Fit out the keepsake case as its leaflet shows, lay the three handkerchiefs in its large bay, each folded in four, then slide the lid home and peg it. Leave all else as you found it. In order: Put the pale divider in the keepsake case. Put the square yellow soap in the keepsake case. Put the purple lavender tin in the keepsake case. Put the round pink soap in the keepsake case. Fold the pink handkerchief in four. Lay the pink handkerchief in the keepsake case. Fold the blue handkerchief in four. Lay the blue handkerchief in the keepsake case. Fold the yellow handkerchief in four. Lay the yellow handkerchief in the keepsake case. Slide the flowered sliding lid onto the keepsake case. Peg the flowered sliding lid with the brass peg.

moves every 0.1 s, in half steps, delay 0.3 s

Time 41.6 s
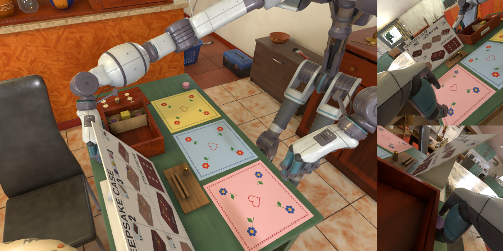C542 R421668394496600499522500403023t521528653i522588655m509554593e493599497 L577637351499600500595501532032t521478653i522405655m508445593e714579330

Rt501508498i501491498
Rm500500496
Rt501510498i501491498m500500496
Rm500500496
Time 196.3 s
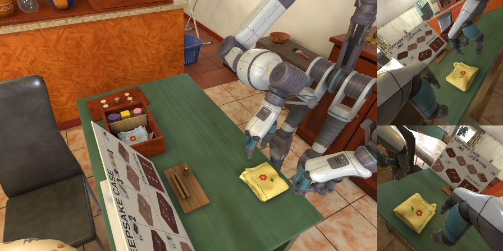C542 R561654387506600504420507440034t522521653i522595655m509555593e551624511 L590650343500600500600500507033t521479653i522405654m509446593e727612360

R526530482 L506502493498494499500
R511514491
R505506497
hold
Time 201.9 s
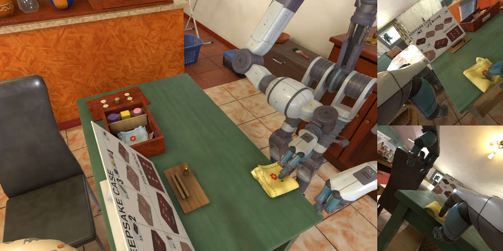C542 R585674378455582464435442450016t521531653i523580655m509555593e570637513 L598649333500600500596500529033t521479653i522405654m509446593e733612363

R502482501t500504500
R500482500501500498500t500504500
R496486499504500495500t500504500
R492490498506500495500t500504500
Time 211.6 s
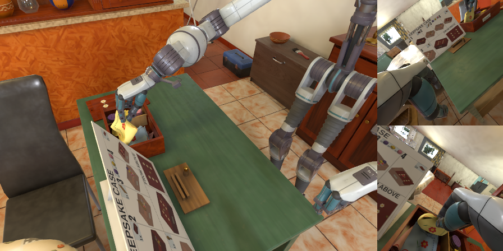C542 R445641413471595487414468461000t521553654i525572656m509556579e529602538 L598649333500600500596500529033t521479653i522405654m509446593e733612363

R512514503498500506500
hold
hold
hold
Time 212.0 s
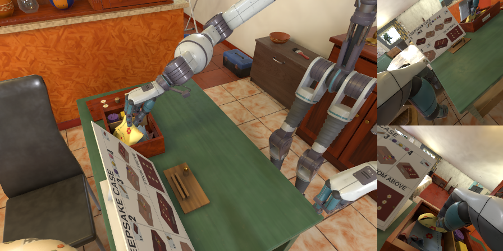C542 R450648415463591483417459463000t521553654i525572656m509556579e535608543 L598649333500600500596500529033t521479653i522405654m509446593e733612363

hold
Rt501513496i502485495
Rt500502498i500494497m500499504
Rt500485500i498507499m500499505
Rt500478500i498514499m500500508
Rt500476500i498516500m500500506
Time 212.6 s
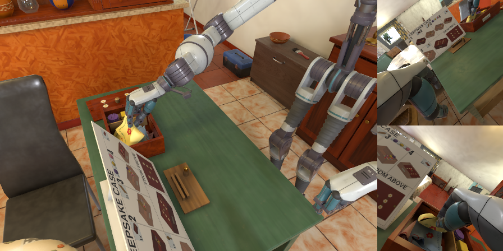C542 R450648415463591483417459463000t521553654i525572656m509556579e536609543 L598649333500600500596500529033t521479653i522405654m509446593e733612363

Rt500487500
Ri500503500m500500503
Rm500500503
hold
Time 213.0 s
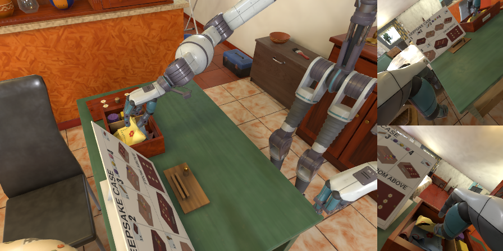C542 R450648415463591483417459463016t521534654i523584655m509555587e536609543 L598649333500600500596500529033t521479653i522405654m509446593e733612363

Rm500500503
hold
hold
R500498500501500498500
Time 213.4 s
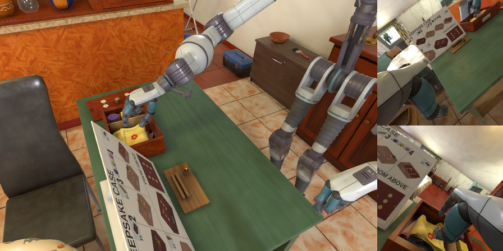C542 R450648415463591483417459463022t521528653i523588655m509554590e536608543 L598649333500600500596500529033t521479653i522405654m509446593e733612363

R500494500502500492500
R500484500506500485500
R501474502514500475500
R507466504519500464500
R520464510520500458500
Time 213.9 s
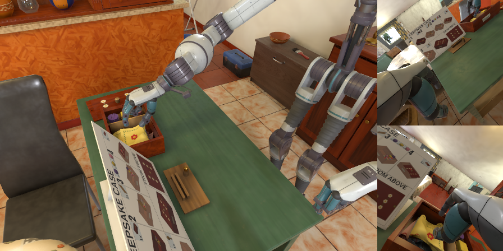C542 R450648415464592483416461463022t521528654i523587655m509554592e535608543 L598649333500600500596500529033t521479653i522405654m509446593e733612363

R532472513518500459500
R533482516513500470500
R526490512509500482500
hold
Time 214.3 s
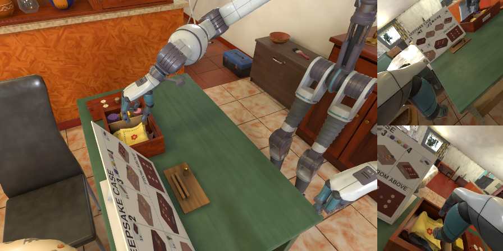C542 R453642417485599493410483460022t521528654i523587655m509554592e528600539 L598649333500600500596500529033t521479653i522405654m509446593e733612363

R504498501
R500502500501500498500
hold
hold
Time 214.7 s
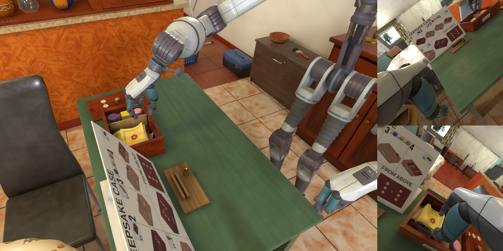C542 R458640419499600500409499459022t521528654i523587655m509554592e526598538 L598649333500600500596500529033t521479653i522405654m509446593e733612363

hold
hold
hold
hold
hold
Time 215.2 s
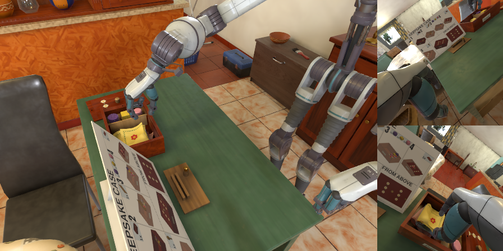C542 R458640419500600500409500459022t521528654i523587655m509554592e526598538 L598649333500600500596500529033t521479653i522405654m509446593e733612363

hold
hold
hold
hold
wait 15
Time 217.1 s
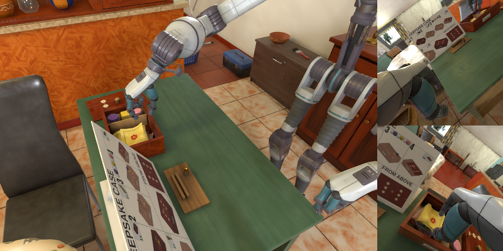C542 R458640419500600500409500459022t521528654i523587655m509554592e526598538 L598649333500600500596500529033t521479653i522405654m509446593e733612363

hold
hold
hold
hold
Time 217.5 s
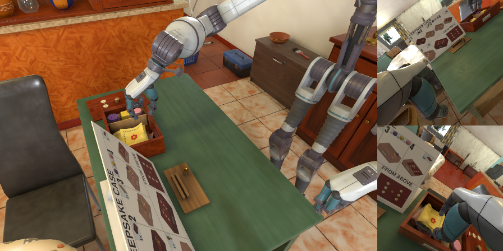C542 R458640419500600500409500459022t521528654i523587655m509554592e526598538 L598649333500600500596500529033t521479653i522405654m509446593e733612363

hold
hold
hold
hold
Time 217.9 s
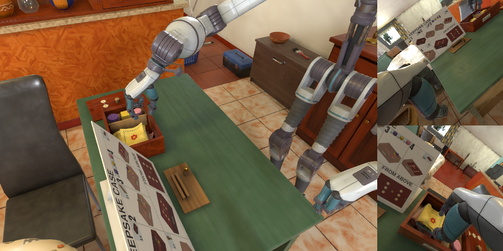C542 R458640419500600500409500459022t521528654i523587655m509554592e526598538 L598649333500600500596500529033t521479653i522405654m509446593e733612363

hold
hold
hold
hold
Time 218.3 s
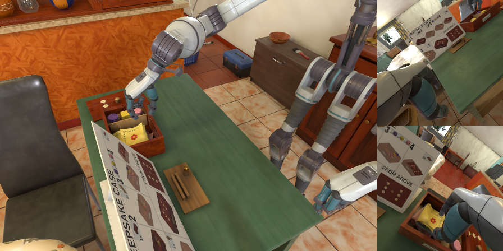C542 R458640419500600500409500459022t521528654i523587655m509554592e526598538 L598649333500600500596500529033t521479653i522405654m509446593e733612363

hold
hold
hold
hold
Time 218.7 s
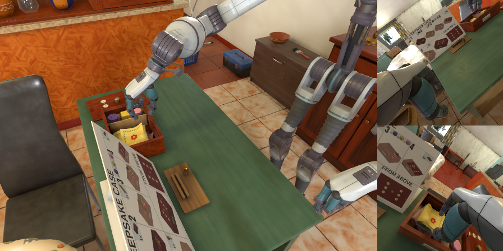C542 R458640419500600500409500459022t521528654i523587655m509554592e526598538 L598649333500600500596500529033t521479653i522405654m509446593e733612363

R493500508500498500500
R486500521500494500500e495486524
R469502543500486500500
R454502564498480499500
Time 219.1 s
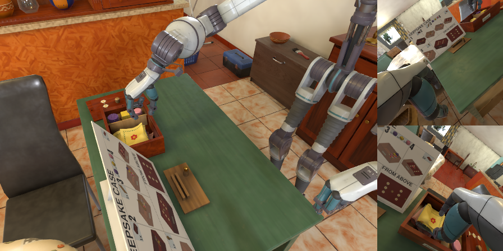C542 R458640419500600500409500459022t521528654i523587655m509554592e526598538 L598649333500600500596500529033t521479653i522405654m509446593e733612363

R440506585498474499500
R430504597498470499500
R424504603500468500500
R424504605498468499500
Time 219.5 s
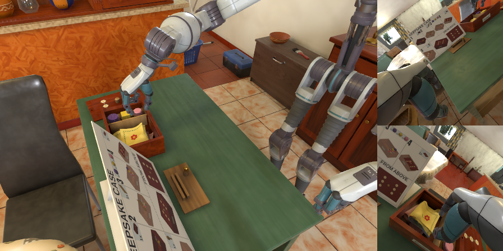C542 R452641429500600500414500450022t521528654i523587655m509554592e525594545 L598649333500600500596500529033t521479653i522405654m509446593e733612363

R424506605498468499500
R423504607498468499500
R423504607500468500500
R424506605500468500500
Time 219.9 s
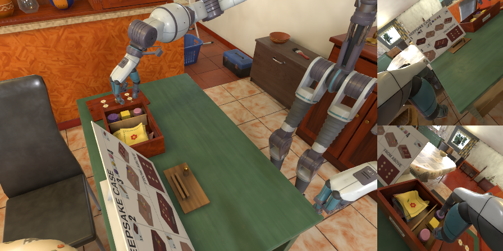C542 R437642449500600500427500431022t521528654i523587655m509554592e525587558 L598649333500600500596500529033t521479653i522405654m509446593e733612363

R429524596500470500500
R438544584500474500500
R456566560501480498500
R470572537502488501500
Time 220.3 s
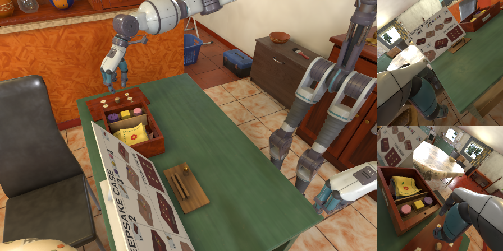C542 R422643470500600500445500417022t521528654i523587655m509554592e524581563 L598649333500600500596500529033t521479653i522405654m509446593e733612363

R487560517502494501500
R495540511
R496514505e497498495
R499506502
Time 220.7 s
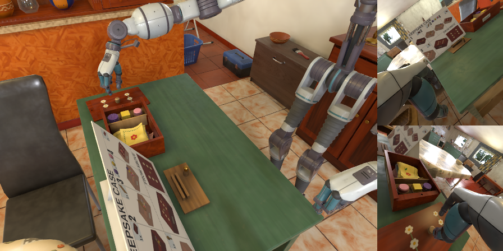C542 R414656481501600499456500410022t521528654i523587655m509554592e522584555 L598649333500600500596500529033t521479653i522405654m509446593e733612363

hold
hold
hold
hold
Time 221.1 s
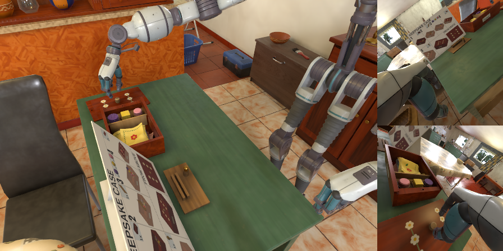C542 R414659482501600500456500410022t521528654i523587655m509554592e522585553 L598649333500600500596500529033t521479653i522405654m509446593e733612363

hold
hold
hold
R500500500500498500500
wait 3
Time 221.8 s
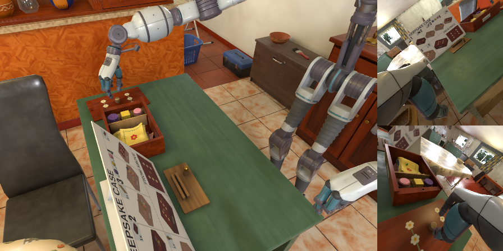C542 R414660482501600500456500410022t521528654i523587655m509554592e522585553 L598649333500600500596500529033t521479653i522405654m509446593e733612363

hold
hold
R500508500t500503500i500498500
R500518500t500506500i500494500
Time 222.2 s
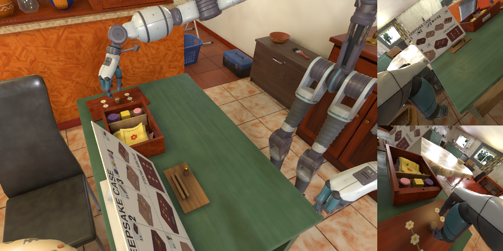C542 R414659482501600500457500410022t521528654i523587655m509554592e522585553 L598649333500600500596500529033t521479653i522405654m509446593e733612363

R500534500t500509500i501491500
R500542500t500511500i501489500
R500538500t500511500i501492500
R500526500t501505499i501494499
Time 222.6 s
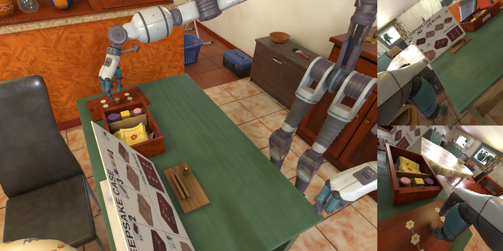C542 R414661482501600500457500410018t521531654i523585655m509554592e522585552 L598649333500600500596500529033t521479653i522405654m509446593e733612363

R501514498t501505498i501495498m500500498
Rt501506498i501494498m500500496
Rt501508498i501493498
Rt502509497i501493498m500500496
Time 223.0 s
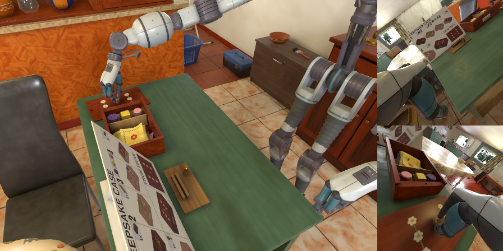C542 R414667482501600500457500410006t521539654i524576655m509554592e522587549 L598649333500600500596500529033t521479653i522405654m509446593e733612363

Rt502510497i501492498m500500497
hold
Rt502512497i501490497m500500498
hold
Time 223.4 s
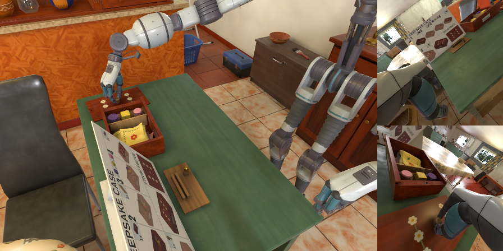C542 R414668482501600500457500410006t521539653i524576655m509555588e522588548 L598649333500600500596500529033t521479653i522405654m509446593e733612363

Rt502514496i502489496m500500497
hold
Rt502516496i502487496m500500498
hold
Rt503517495i502485496m500500498
hold
R500502500t503519494i503483494m500501498
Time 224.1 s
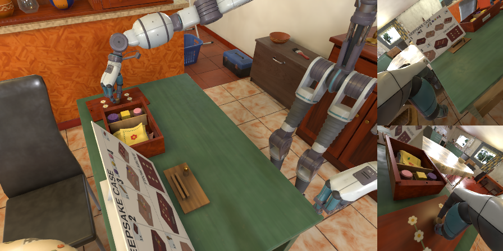C542 R414668482501600500457500410006t521539653i524575654m509555583e522588548 L598649333500600500596500529033t521479653i522405654m509446593e733612363

R500494500
R502480501t503521493i503482493m500500498
R500454500
R500428500500504500500
R502410499498508499500
R504406501498514499500e500464552
